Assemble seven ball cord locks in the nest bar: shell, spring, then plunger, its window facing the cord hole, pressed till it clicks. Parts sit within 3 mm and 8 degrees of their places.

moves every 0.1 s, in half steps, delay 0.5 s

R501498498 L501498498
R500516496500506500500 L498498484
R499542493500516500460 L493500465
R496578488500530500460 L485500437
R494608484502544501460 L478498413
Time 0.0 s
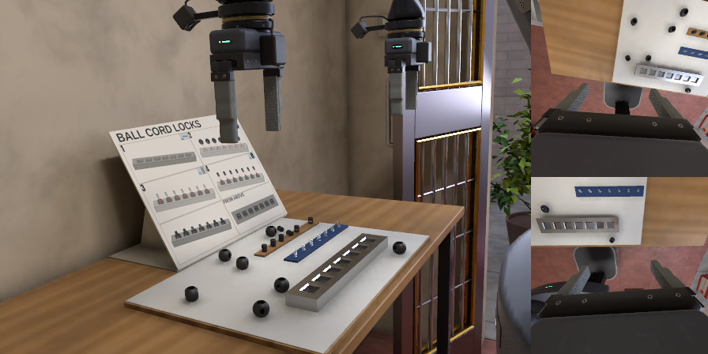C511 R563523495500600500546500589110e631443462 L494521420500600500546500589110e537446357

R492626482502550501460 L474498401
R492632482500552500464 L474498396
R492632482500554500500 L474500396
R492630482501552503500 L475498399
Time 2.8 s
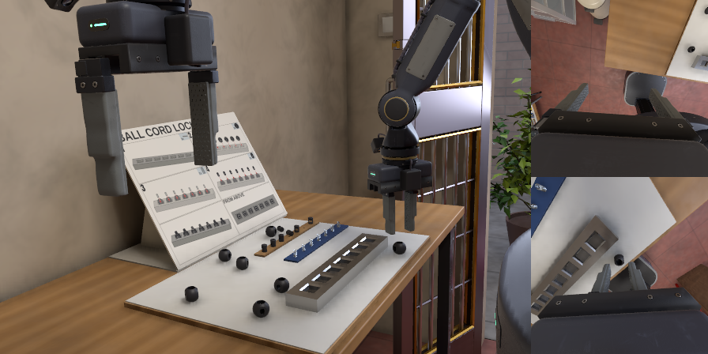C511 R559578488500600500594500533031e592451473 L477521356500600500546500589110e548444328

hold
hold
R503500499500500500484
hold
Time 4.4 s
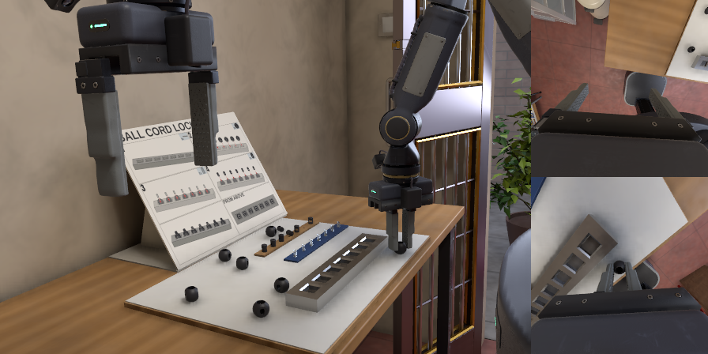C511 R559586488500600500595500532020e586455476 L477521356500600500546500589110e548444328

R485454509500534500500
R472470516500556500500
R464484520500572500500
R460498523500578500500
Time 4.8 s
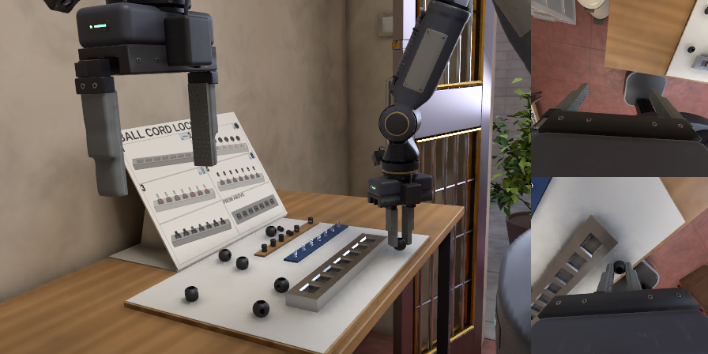C511 R559581488500600500595500531020e591452474 L477521357500600500546500589110e548444328

R460504523500580500500
R466510519499566502500
R475512513501546503500
R489508506502524501500
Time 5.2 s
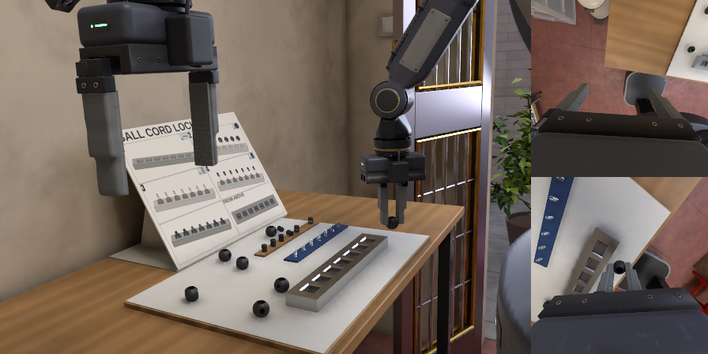C511 R554574491500600500600500496020e592450470 L477521356500600500546500589110e548444328

hold
hold
hold
R502516501
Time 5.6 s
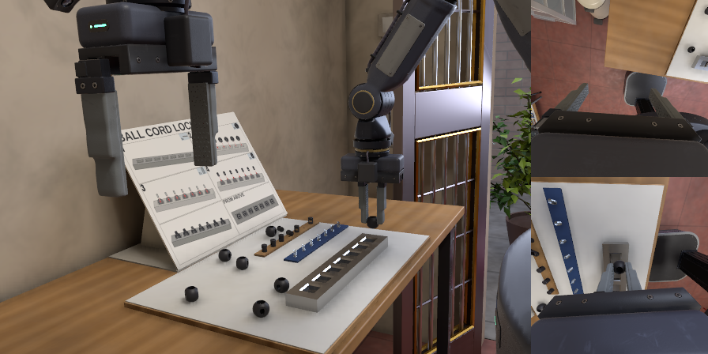C511 R547576495500600500587500451020e583453468 L477521356500600500546500589110e548444328

R502532501
R503534499
R501526498
R501514498
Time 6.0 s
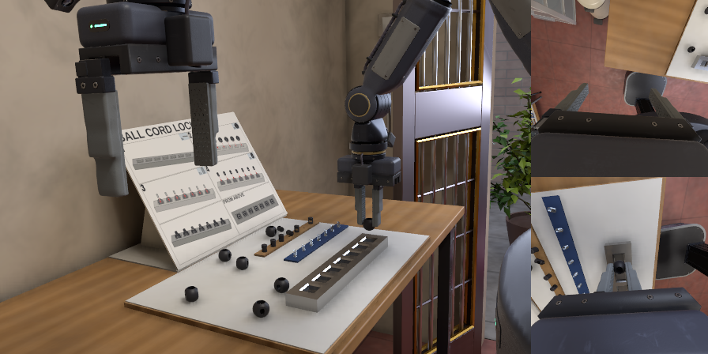C511 R546576495500600500585500447020e582453468 L477521356500600500546500589110e548444328

R503508499498500499511
R503502499
hold
hold
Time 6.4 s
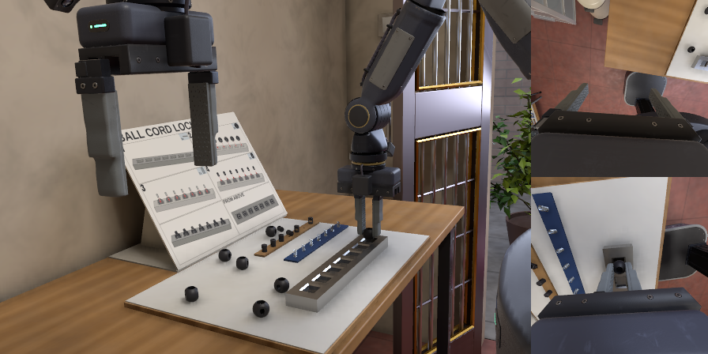C511 R546582495500600500585500447020e578456470 L477521356500600500546500589110e548444328

hold
hold
hold
hold
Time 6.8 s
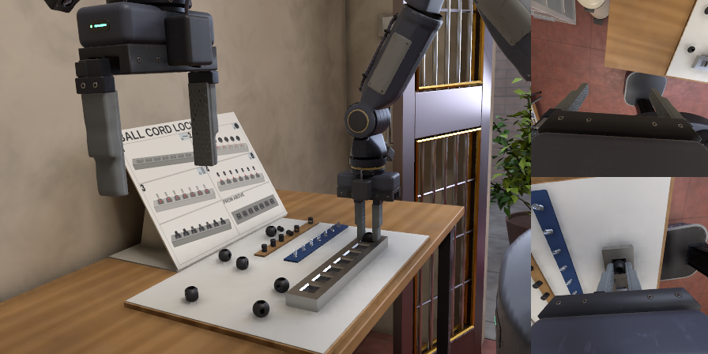C511 R546584495500600500585500447020e577457471 L477521356500600500546500589110e548444328

R502470501
R497444503
R478450512501498503500
R454474528500496500500
R421488550500492500500
R399490562500488500500
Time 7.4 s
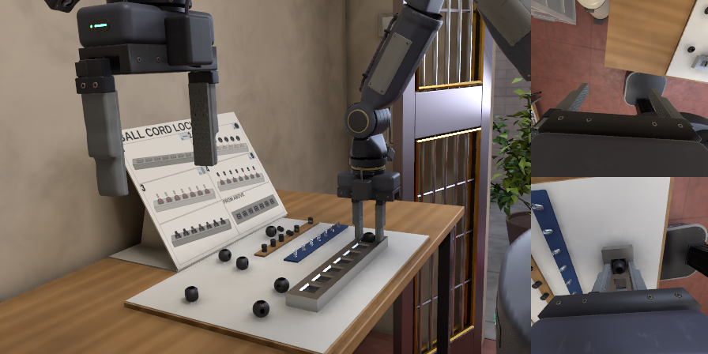C511 R546583495501600500585499448031e578456470 L477521356500600500546500589110e548444328

R387494568500486500500
R385498569500486500500
R387504568501488503500
R387508568501488503500
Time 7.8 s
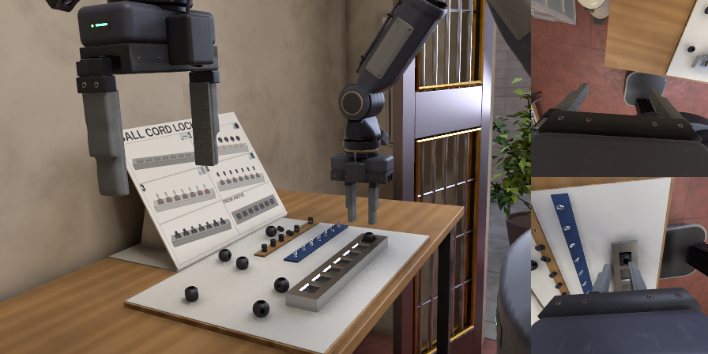C511 R539575499500600500586500449031e578457470 L477521356500600500546500589110e548444328

R407518557501490503500
R436528540502492501500
R465522522
hold
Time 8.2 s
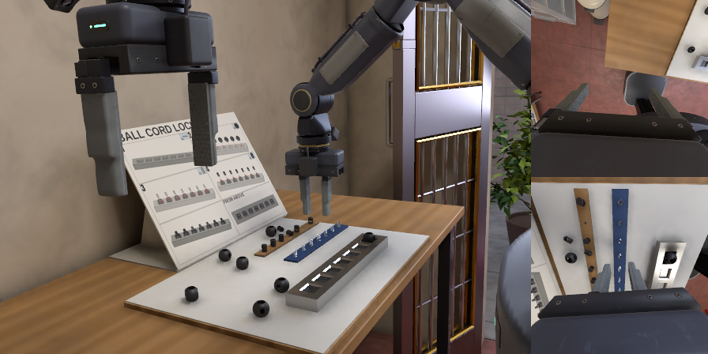C511 R516574513501600499591499458031e565471476 L477521356500600500546500589110e548444328

hold
R503496499499500502500
hold
hold
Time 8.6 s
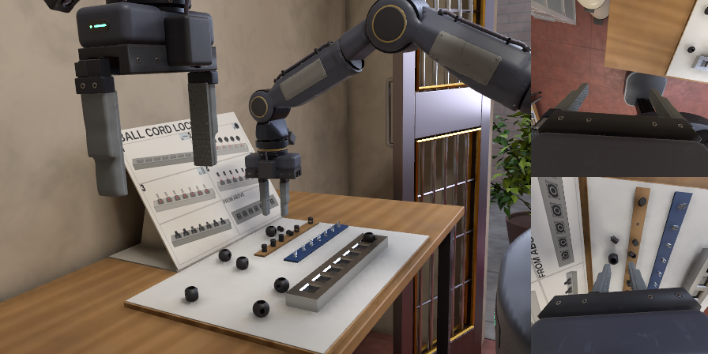C511 R499579523501600500593499464031e556488481 L477521357500600500546500589110e548444328

R503502499500506500500
R503508499502510501500
R503520499502508501500
R503530499500504500500
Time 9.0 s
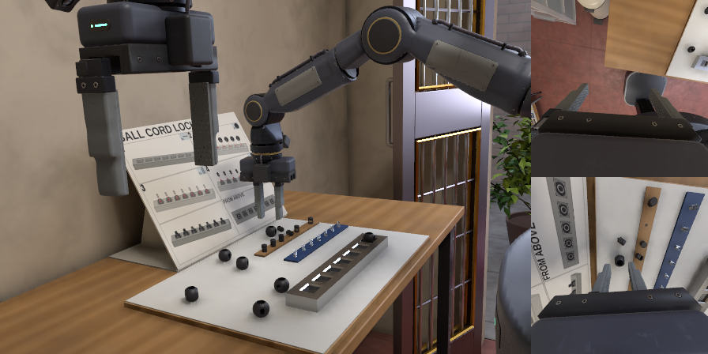C511 R498579524500600500593500464031e556488481 L477521356500600500546500589110e548444328

R503532499
R503524499
R502512501
R503506499
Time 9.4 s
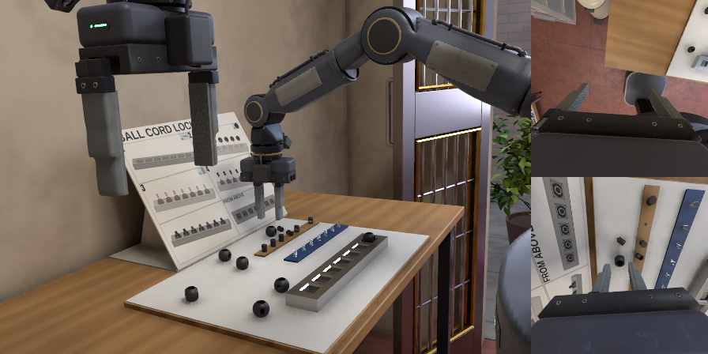C511 R498580524500600500592500460031e555489481 L477521356500600500546500589110e548444328

hold
hold
R502498501500500500484
hold
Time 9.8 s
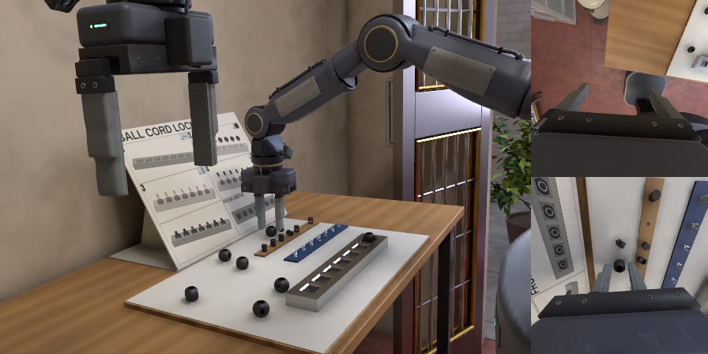C511 R498586523500600500591500459031e554492481 L477521356500600500546500589110e548444328

hold
hold
hold
hold
hold
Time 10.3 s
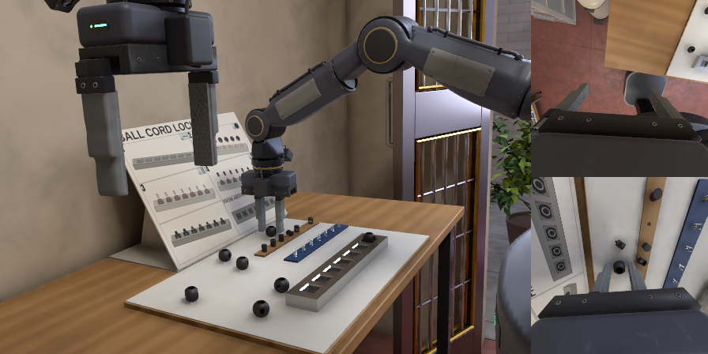C511 R498586524500600500591500459031e554492482 L477521356500600500546500589110e548444328

R501500498500500500494
hold
hold
R503470499
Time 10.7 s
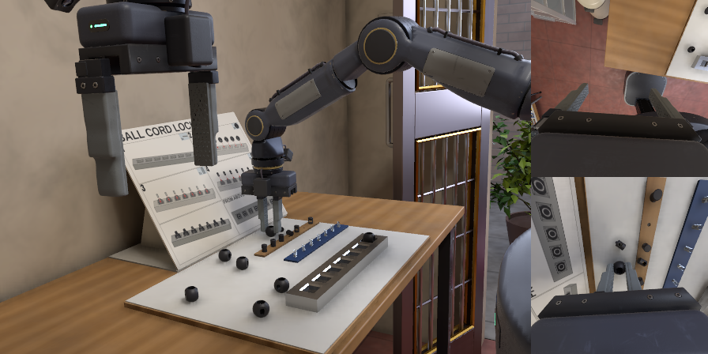C511 R498586524500600500591500459020e554492482 L477521356500600500546500589110e548444328

R506442496
R523434481502502501500
R545454460500504500500
R572470437500506500500
R591482421500508500500
R603492408500510500500
R606498407498510499500
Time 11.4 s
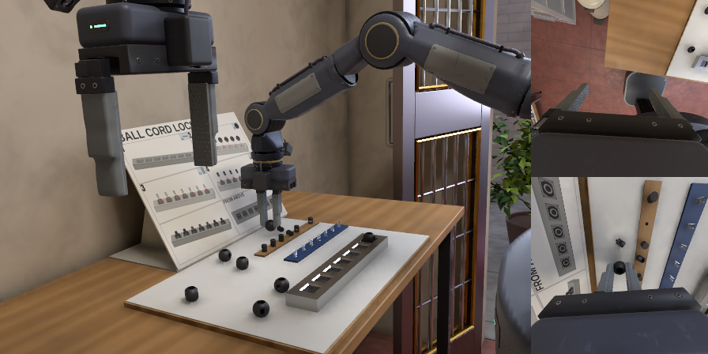C511 R499579523500600500591500459020e557485480 L477521357500600500546500589110e548444328

R605504409499510497500
R600506411499508497500
R585510425498506499500
R560510449498506499500
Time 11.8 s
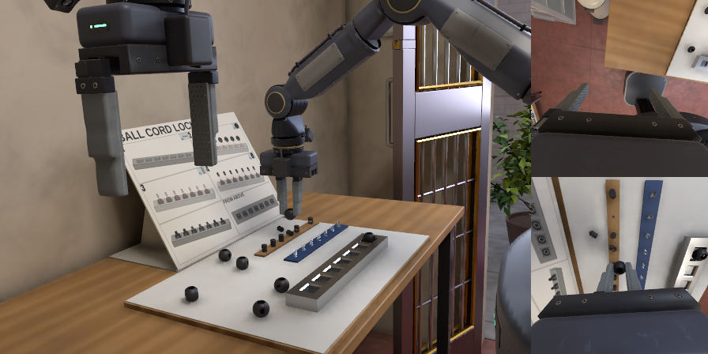C511 R514574510499600501589501454020e567466472 L477521356500600500546500589110e548444328

R533508473
R513502490
hold
hold
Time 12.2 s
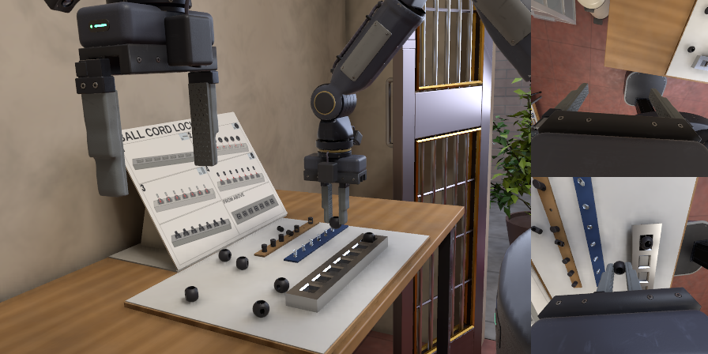C511 R535575491499600500586501449020e577454464 L477521356500600500546500589110e548444328

R502516501
R502530501
R502534501
R502526501502500501500
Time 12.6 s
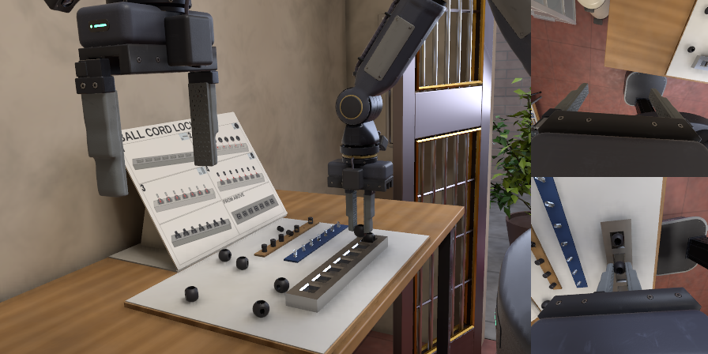C511 R540576486500600500585500447020e579453463 L477521356500600500546500589110e548444328

R503516499
R503508499500500500511
hold
hold
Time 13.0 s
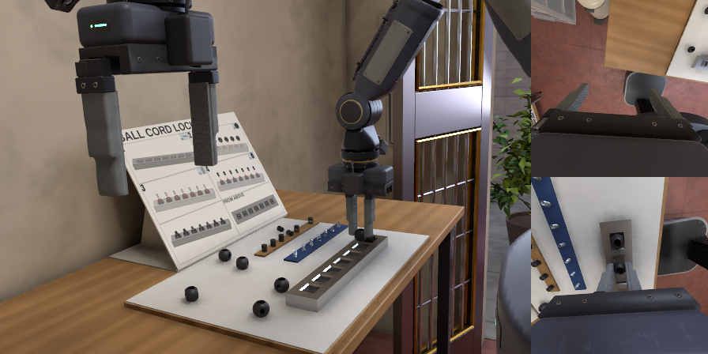C511 R540580486500600500585500447020e575456464 L477521356500600500546500589110e548444328

hold
hold
hold
hold
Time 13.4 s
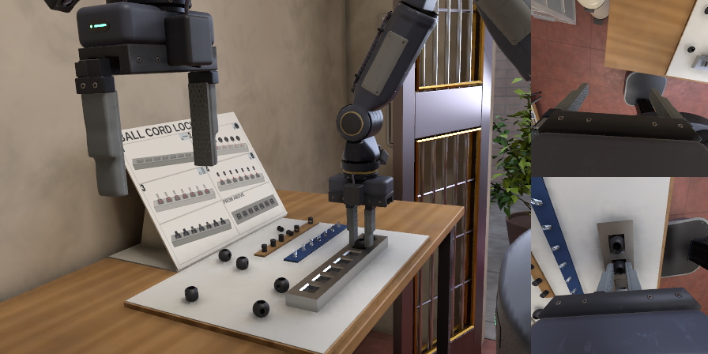C511 R541583486500600500585500447020e574457465 L477521356500600500546500589110e548444328

hold
R502470501
R498444499
R477450499500498500500e521482491
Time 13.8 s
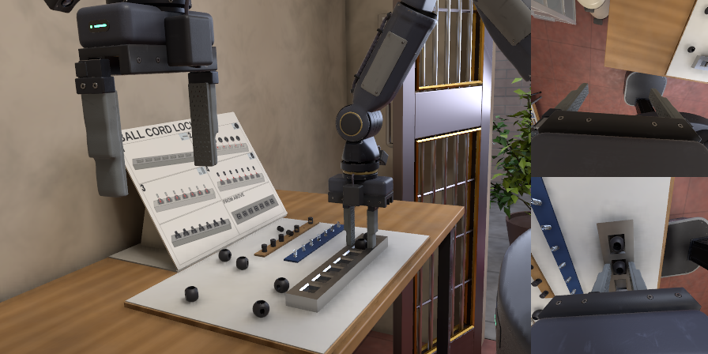C511 R540584486500600500585500447031e573457465 L477521356500600500546500589110e548444328

R449474503500496500500
R413490505500492500500
R387492505500492500500
R379494504500492500500
R377494505500492500500
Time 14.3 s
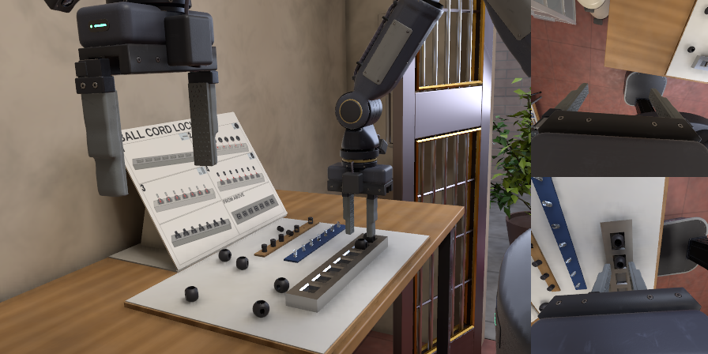C511 R539576486500600500585500447031e578453463 L477521356500600500546500589110e548444328

R375498504499490502500
R376502507501490503500
R374504506501490503500
R380508507502492501500
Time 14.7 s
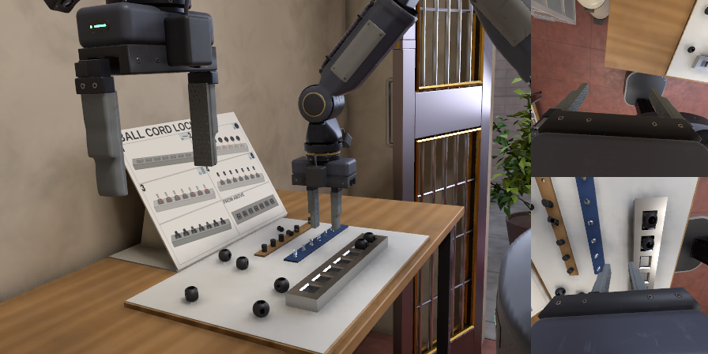C511 R518574487501600500588500452031e567460462 L477521356500600500546500589110e548444328

R403518505499494502500
R429526503499496502500
R462520504
hold
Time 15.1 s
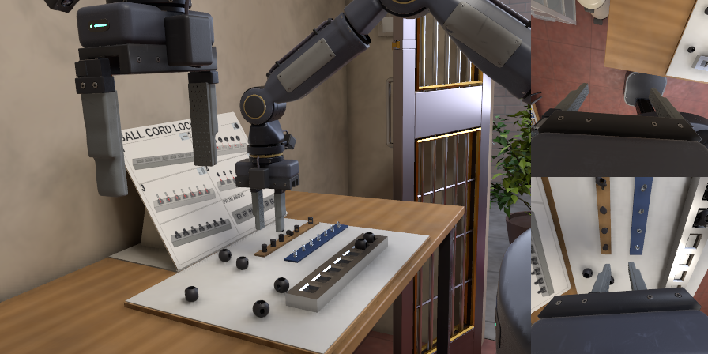C511 R491574488500600500591500458031e553476462 L477521356500600500546500589110e548444328

hold
hold
hold
hold
